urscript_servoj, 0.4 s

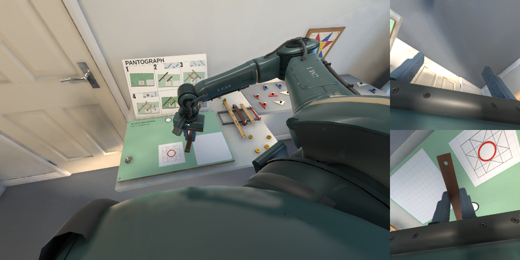R joints 94 54 -113 115 -97 72 -73, 396 -229 80, -1 -1 -100, 71 71 -1, 19. L joints 125 69 -106 100 -75 105 -149, 415 379 330, 0 0 -100, 0 100 0, 110. Torso joints 448. Base. Head -35 49. Camera 94 -45 533, 54 -37 -75, -57 -82 0
servoj([1.6323, 0.9370, -1.9701, 2.0129, -1.6900, 1.2533, -1.2706]) # right
rq_move(212) # right
servoj([2.1890, 1.2045, -1.8414, 1.7452, -1.3058, 1.8356, -2.5943]) # left
rq_move(0) # left
set_torso([0.448])
set_base([0.000, 0.000, 0.0000])
set_head([-0.6044, 0.8510])

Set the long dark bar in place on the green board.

servoj([1.5950, 0.5512, -1.9005, 1.7082, -1.5951, 1.2654, -1.0299]) # right
rq_move(255) # right
servoj([2.1909, 1.2038, -1.8400, 1.7430, -1.3037, 1.8384, -2.5951]) # left
set_torso([0.447])
set_base([0.000, 0.000, 0.0001])
